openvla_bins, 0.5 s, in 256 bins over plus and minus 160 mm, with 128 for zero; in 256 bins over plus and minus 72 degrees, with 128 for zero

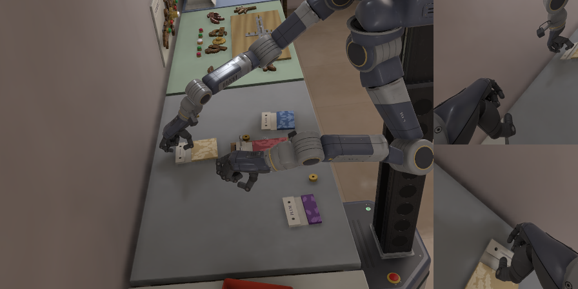R -130 23 1533, 19 78 60, -98 18 7, 20, tips 17 22 106, 17 72 107, 6 43 74, -10 40 66, -22 39 60. L 34 102 1162, -42 75 52, 88 48 1, 22, tips 16 -21 107, 17 -72 108, 6 -44 74, -10 -40 66, -22 -39 60. Base. Camera 944, -14 -79 -60

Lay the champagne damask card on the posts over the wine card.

129 135 133 128 128 128 54 128 128 128 128 128 128 128 128 128 128 128 128 128 128 128 128 128 128 128 128 128 58 128 128 128 128 128 128 128 128 128 128 128 128 128 128 128 128 128 128
